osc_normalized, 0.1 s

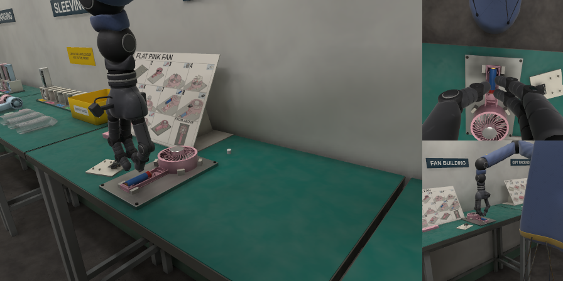R 616 -98 71, -2 0 -100, 17 98 0, 6, tips 0 -16 176, 15 13 178, -15 13 178. Base. Camera 148 -634 376, 77 52 -36, 54 -84 -7

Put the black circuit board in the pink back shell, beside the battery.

[-0.001, 0.000, 0.059, 0.000, 0.000, 0.000, 0.75, 0.000, 0.000, 0.000, 0.000, 0.000, 0.000, 0.000, 0.000, 0.000, 0.000, 0.000, 0.000]
